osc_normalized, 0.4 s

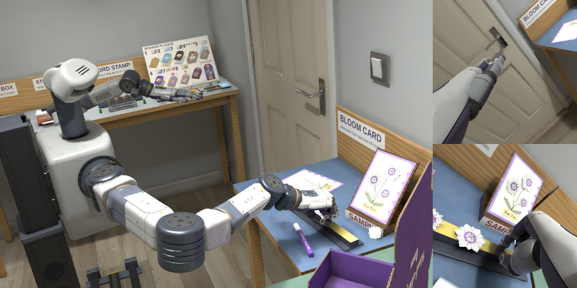R 583 -444 41, 37 -8 -93, 91 -20 37, 0, tips 11 39 122, 19 48 124, 7 44 67, -10 41 60, -21 40 54. L 477 302 194, 31 -14 -94, -85 40 -34, 29, tips 55 -104 74, 27 -143 97, 4 -153 102, -17 -145 97, -40 -123 85. Base. Camera -103 -1329 757, 37 85 -38, 88 -45 -13

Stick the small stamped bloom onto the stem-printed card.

[0.000, 0.000, 0.028, 0.000, 0.000, 0.000, 0.92, -0.008, -0.055, 0.010, -0.010, 0.068, 0.013, 0.000, -0.002, 0.044, 0.001, -0.006, 0.040, -0.001, -0.008, 0.034, 0.000, 0.000, 0.000, 0.000, 0.000, 0.000, 0.39, 0.000, 0.000, 0.000, 0.000, 0.000, 0.000, 0.000, 0.000, 0.000, 0.000, 0.000, 0.000, 0.000, 0.000, 0.000, 0.000, 0.000, 0.000]
